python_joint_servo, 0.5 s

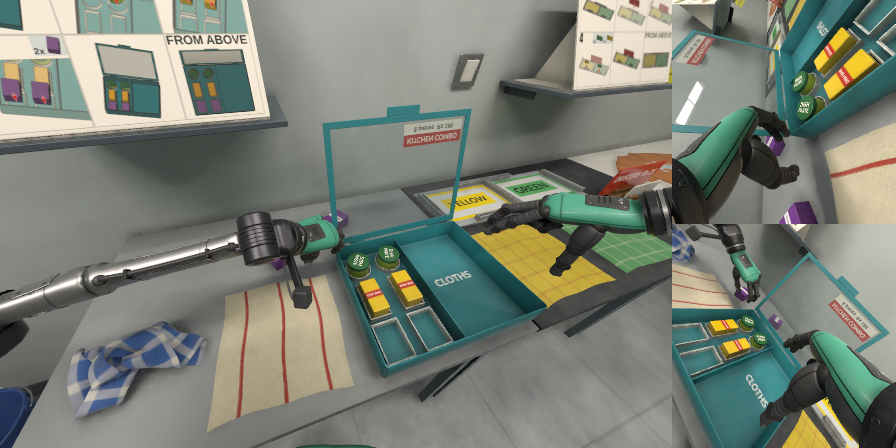R joints 73 105 -66 119 133 -47 -50, 421 -327 201, 16 20 -97, 63 74 25, 96, tips 15 -12 123, 23 106 124, 6 106 125, -10 40 66, -21 39 60. L joints 71 47 -77 121 36 -55 15, 502 35 95, 42 10 -90, -50 86 -14, 44, tips 15 -17 124, 24 -76 125, 6 -77 125, -10 -40 66, -21 -39 59. Torso joints 231. Base. Head 0 33. Camera 150 0 491, 76 0 -66, 0 -100 0
right.servo_j([1.282, 1.827, -1.161, 2.074, 2.316, -0.823, -0.881])
right.gripper.move(0.096)
right.move_thumb(0.015, -0.012, 0.123)
right.move_index(0.023, 0.106, 0.124)
right.move_middle(0.006, 0.106, 0.125)
right.move_ring(-0.010, 0.040, 0.066)
right.move_little(-0.021, 0.039, 0.060)
left.servo_j([1.242, 0.820, -1.347, 2.115, 0.629, -0.954, 0.270])
left.gripper.move(0.044)
left.move_thumb(0.015, -0.017, 0.124)
left.move_index(0.024, -0.076, 0.125)
left.move_middle(0.006, -0.077, 0.125)
left.move_ring(-0.010, -0.040, 0.066)
left.move_little(-0.021, -0.039, 0.059)
torso.move(0.231)
base.move(0.000, 0.000, 0.000)
head.move(0.002, 0.575)

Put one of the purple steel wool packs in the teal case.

right.servo_j([1.282, 1.827, -1.160, 2.075, 2.315, -0.824, -0.880])
left.servo_j([1.235, 1.024, -1.289, 2.000, 0.832, -0.815, 0.155])
left.move_ring(-0.010, -0.040, 0.065)
